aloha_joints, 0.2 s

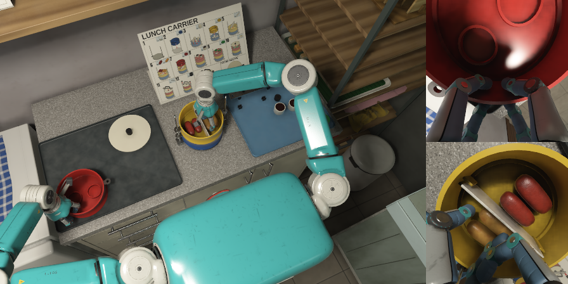R joints 110 36 -104 87 116 -68 61, 480 -83 103, 1 1 -100, 100 4 1, 79, tips 0 -46 123, -17 0 78, 0 46 123, 11 0 102. L joints 107 103 -127 116 -81 62 -64, 340 484 45, 1 -2 -100, 3 -100 2, 22, tips 0 18 123, 18 0 123, 0 -18 123, -18 0 123. Torso joints 468. Base. Camera -93 126 1156, 40 -17 -90, -38 -93 0
[1.863, 1.806, -2.208, 2.033, -1.416, 1.079, -1.109, 0.18, 0.000, 0.018, 0.123, 0.018, 0.000, 0.123, 0.000, -0.018, 0.123, -0.018, 0.000, 0.123, 1.925, 0.631, -1.815, 1.526, 2.026, -1.181, 1.072, 0.63, 0.000, -0.046, 0.123, -0.017, 0.000, 0.078, 0.000, 0.046, 0.123, 0.011, 0.000, 0.102, 0.468, 0.000, 0.000, 0.000]

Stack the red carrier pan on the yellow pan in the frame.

[1.862, 1.806, -2.208, 2.033, -1.416, 1.079, -1.109, 0.12, 0.000, 0.014, 0.123, 0.014, 0.000, 0.123, 0.000, -0.014, 0.123, -0.013, 0.000, 0.123, 1.982, 0.664, -1.760, 1.503, 2.076, -1.281, 1.046, 0.63, 0.000, -0.046, 0.124, -0.018, 0.000, 0.079, 0.000, 0.047, 0.123, 0.014, 0.000, 0.099, 0.468, 0.000, 0.000, 0.000]
